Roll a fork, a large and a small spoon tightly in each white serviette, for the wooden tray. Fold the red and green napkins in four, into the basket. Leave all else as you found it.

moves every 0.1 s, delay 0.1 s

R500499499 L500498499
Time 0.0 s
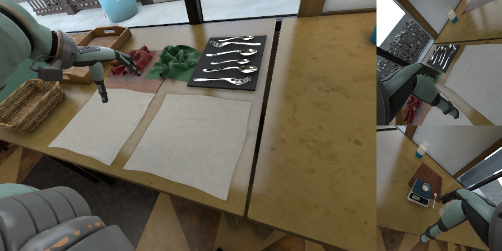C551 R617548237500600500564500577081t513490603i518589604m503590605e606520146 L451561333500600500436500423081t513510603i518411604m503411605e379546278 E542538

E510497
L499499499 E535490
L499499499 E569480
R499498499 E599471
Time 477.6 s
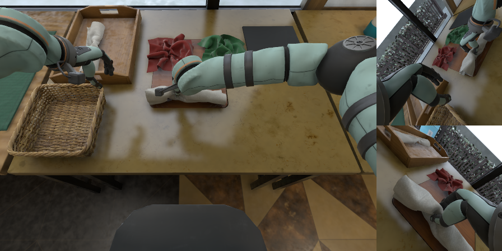C562 R496626347489599498484500599000t513528604i517541605m502540605e573557307 L451592333500600500468500405034t513484604i518437605m503438605e383555267 E500552

R501507491500500500500
R500505493500500498500e495501500
R500502497500500497500
R501501498501500497500
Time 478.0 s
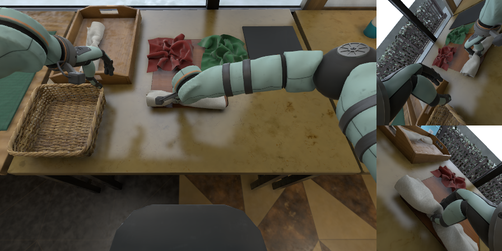C562 R496630345491600498484500599000t513528604i517541605m502540605e571558307 L451592333500600500468500405034t513484604i518437605m503438605e382555268 E500552

R501501498501500497500
R500500498
hold
hold
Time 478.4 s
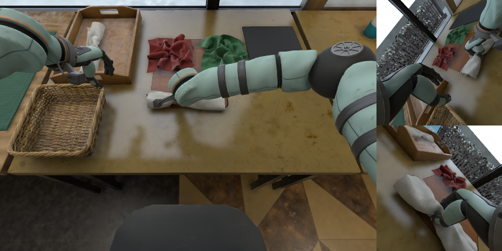C562 R496630344494600499484500599000t513528605i517541605m502540605e570558307 L451592333500600500468500405034t513484604i518437605m503438605e383555268 E500552

hold
hold
hold
R502498499
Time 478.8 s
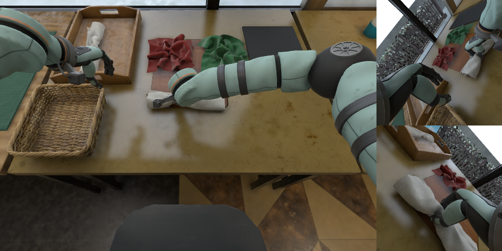C562 R496631344494600499484500599000t513528605i517541605m502540605e570558307 L451592333500600500468500405034t513484604i518437605m503438605e383555268 E500552

hold
hold
hold
hold
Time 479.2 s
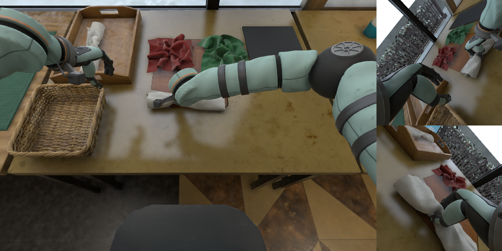C562 R496630344494600499484500599000t513528605i517541605m502540605e570558307 L451592333500600500468500405034t513484604i518437605m503438605e383555268 E500552

Rt501510497i500494498m501498499
Rt500498500i501509502m500511501
Rt500484500i500523502m500522501
Rt500479500i500528500m500530500
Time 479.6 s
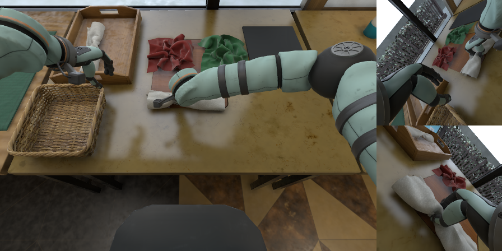C562 R496630344494600499484500599004t513528604i518544606m502545606e570558307 L451592333500600500468500405034t513484604i518437605m503438605e383555268 E500552

Rt500481500i499524498m501521499
Ri499520496m501512499
Ri499514496
Rt500499500
